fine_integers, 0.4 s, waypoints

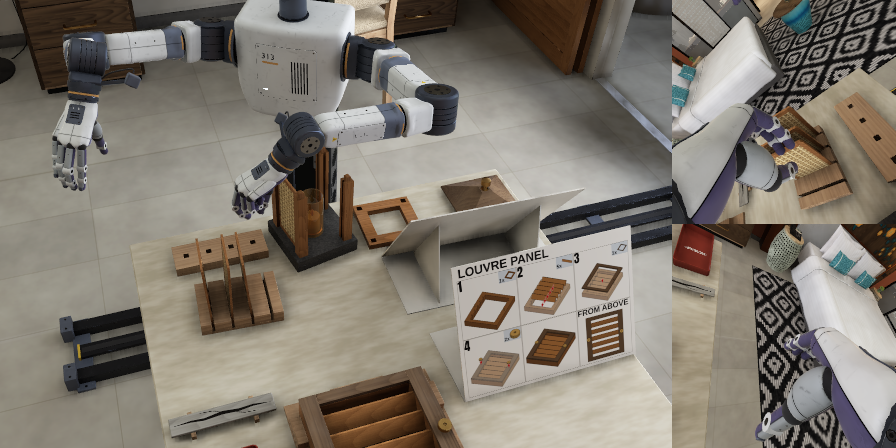R 667 -272 1132, 0 0 -100, 100 0 0, 96, tips 15 -12 123, 21 106 124, 4 106 125, -13 107 122, -28 104 102. L 596 49 1014, 2 -4 -100, -52 85 -4, 15, tips 14 -32 124, 24 -62 125, 6 -62 125, -10 -40 66, -21 -39 59. Base. Camera 1735 462 2125, -71 -14 -69, -21 98 2
66733,-27200,113209,22212,22206,-7,9600,1496,-1207,12305,2111,10566,12424,396,10633,12532,-1254,10669,12162,-2814,10437,10222,59617,4860,101404,-8484,30180,-685,1479,1441,-3213,12445,2367,-6174,12526,592,-6209,12515,-1017,-3991,6619,-2111,-3916,5941,0,0,0

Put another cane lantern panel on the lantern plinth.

66778,-27250,113158,22221,22215,-1,9600,1492,-1200,12307,2112,10562,12425,393,10631,12533,-1256,10666,12164,-2815,10434,10224,65726,3184,98389,-7263,30473,-631,1599,1495,-3149,12445,2366,-6149,12526,589,-6184,12513,-1023,-3980,6616,-2158,-3951,5934,1,-4,0
